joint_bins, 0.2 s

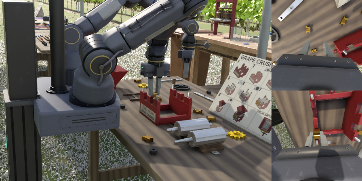R joints 5 52 46 117 -65 60 -6, 356 -27 126, 0 0 -100, 100 1 0, 20. L joints -7 57 -2 62 -20 65 -19, 613 157 148, -1 0 -100, -56 -83 1, 44. Torso joints 589. Base. Camera -254 -1259 519, 38 88 -27, 92 -38 4

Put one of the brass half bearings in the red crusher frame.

128 128 128 128 128 128 128 1 140 152 129 102 127 125 112 103 128 128 128 128
